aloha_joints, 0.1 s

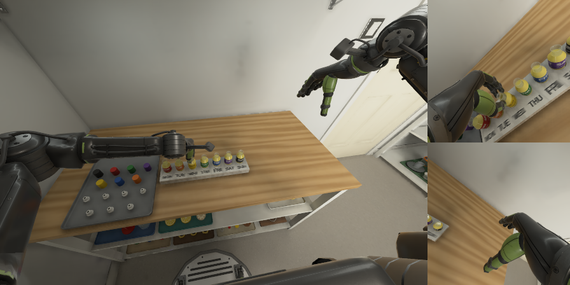R joints 100 75 -68 103 -98 87 -153, 469 -393 1120, 0 0 -100, 100 0 0, 96, tips 15 -12 123, 21 106 124, 4 106 125, -13 107 122, -28 104 102. L joints 89 25 -104 107 45 -71 86, 500 28 872, 2 0 -100, -99 13 -2, 14, tips 15 -32 124, 24 -64 125, 5 -59 125, -10 -43 55, -22 -42 51. Torso joints 388. Base. Camera 103 -14 1359, 69 -11 -71, -15 -99 0
[1.550, 0.441, -1.812, 1.870, 0.786, -1.231, 1.509, 0.15, 0.015, -0.032, 0.124, 0.024, -0.064, 0.125, 0.005, -0.059, 0.125, -0.010, -0.043, 0.055, -0.022, -0.042, 0.051, 1.741, 1.314, -1.194, 1.806, -1.705, 1.516, -2.669, 1.00, 0.015, -0.012, 0.123, 0.021, 0.106, 0.124, 0.004, 0.106, 0.125, -0.013, 0.107, 0.122, -0.028, 0.104, 0.102, 0.388, 0.000, 0.000, 0.000]

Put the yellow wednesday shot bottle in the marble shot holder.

[1.558, 0.444, -1.806, 1.874, 0.796, -1.236, 1.503, 0.22, 0.015, -0.028, 0.124, 0.024, -0.069, 0.125, 0.005, -0.064, 0.125, -0.011, -0.042, 0.056, -0.022, -0.042, 0.051, 1.741, 1.314, -1.194, 1.806, -1.705, 1.516, -2.669, 1.00, 0.015, -0.012, 0.123, 0.021, 0.106, 0.124, 0.004, 0.106, 0.125, -0.013, 0.107, 0.122, -0.028, 0.104, 0.102, 0.388, 0.000, 0.000, 0.000]
